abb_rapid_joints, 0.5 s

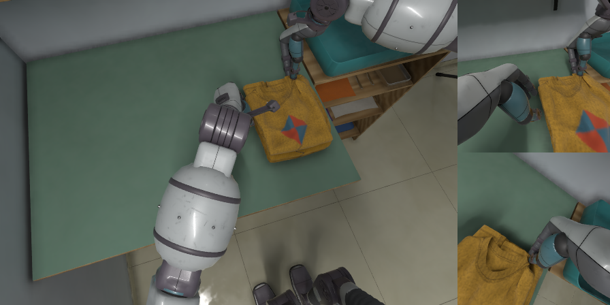R joints 64 35 -68 84 58 -77 47, 692 -135 59, -47 8 -88, 88 1 -47, 0, tips 19 48 154, 26 64 155, 6 60 154. L joints 21 26 -29 114 21 -67 52, 598 56 75, 1 -43 -90, -100 -9 3, 37, tips 21 -29 153, 30 -87 154, 6 -87 155. Torso joints 553. Base. Camera 259 241 721, 35 -15 -93, -34 -94 2
T_ROB_R: MoveAbsJ [64.5,35.0,-68.5,84.0,57.8,-77.1,47.0], vmax, fine, tool0;
T_ROB_R: g_MoveTo 0.0;
T_ROB_R: Set_thumb [19.2,48.1,153.6];
T_ROB_R: Set_index [26.2,63.8,154.8];
T_ROB_R: Set_middle [5.5,59.5,153.7];
T_ROB_L: MoveAbsJ [20.9,26.4,-29.2,114.2,20.5,-66.5,52.3], vmax, fine, tool0;
T_ROB_L: g_MoveTo 37.3;
T_ROB_L: Set_thumb [21.4,-29.2,153.0];
T_ROB_L: Set_index [29.9,-86.8,154.3];
T_ROB_L: Set_middle [5.6,-87.1,154.9];
Set_torso [552.9];
Set_base [0.0,0.0,0.0];

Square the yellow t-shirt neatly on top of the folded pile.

T_ROB_R: MoveAbsJ [64.4,35.1,-68.5,84.4,57.7,-77.2,47.2], vmax, fine, tool0;
T_ROB_R: Set_thumb [24.1,76.7,142.1];
T_ROB_R: Set_index [28.9,43.8,146.4];
T_ROB_R: Set_middle [6.5,52.2,149.9];
T_ROB_L: g_MoveTo 37.7;
T_ROB_L: Set_thumb [21.5,-28.9,153.0];
T_ROB_L: Set_index [29.9,-87.1,154.3];
T_ROB_L: Set_middle [5.6,-87.1,155.1];
Set_base [0.1,-0.1,0.0];
